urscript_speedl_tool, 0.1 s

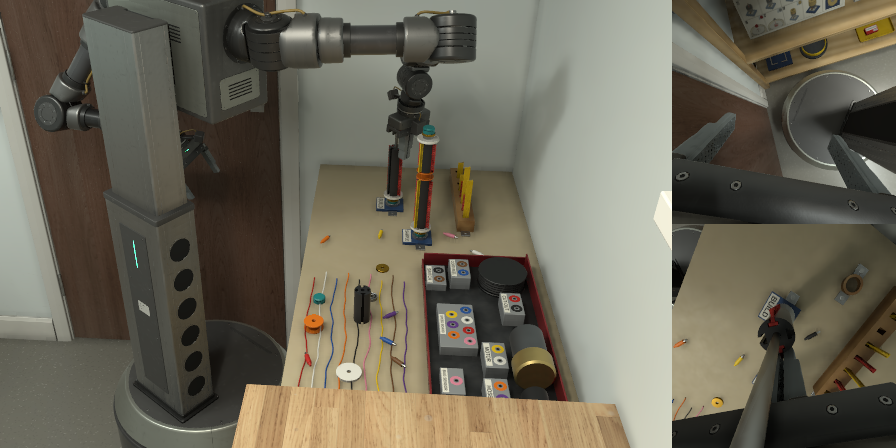R 188 870 1739, -6 100 6, 75 0 66, 3. L -364 1006 1824, 46 89 0, -49 25 -84, 110. Base. Camera 1814, 1 53 85, 100 -1 0

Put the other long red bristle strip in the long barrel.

speedl(in_tool([0.000, 0.000, 0.000, 0.00, 0.00, 0.00]), a=5) # right
rq_move(223) # right
speedl(in_tool([0.000, 0.000, 0.000, 0.00, 0.00, 0.00]), a=5) # left
rq_move(0) # left
set_base([0.000, 0.000, 0.00])
